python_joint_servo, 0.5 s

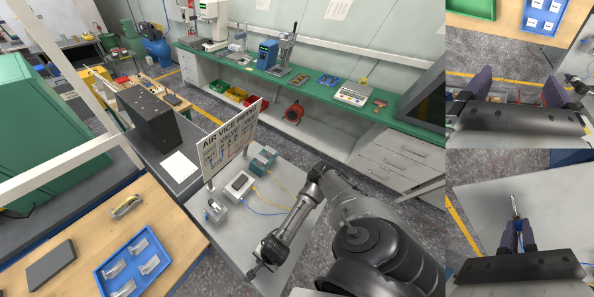R joints 21 57 -99 130 14 -63 -1, 121 -203 914, -1 16 -99, 100 3 0, 13. L joints 100 68 -77 121 105 -107 56, 403 331 1397, 0 0 -100, 0 -100 0, 94. Torso joints 572. Base. Camera 213 -56 1717, 44 -47 -77, -73 -69 0
right.servo_j([0.370, 0.994, -1.731, 2.269, 0.250, -1.099, -0.022])
right.gripper.move(0.013)
left.servo_j([1.746, 1.184, -1.340, 2.112, 1.839, -1.869, 0.976])
left.gripper.move(0.094)
torso.move(0.572)
base.move(0.000, 0.000, 0.000)

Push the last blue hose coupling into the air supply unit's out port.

right.servo_j([0.353, 1.006, -1.619, 2.306, 0.279, -1.152, 0.284])
right.gripper.move(0.000)
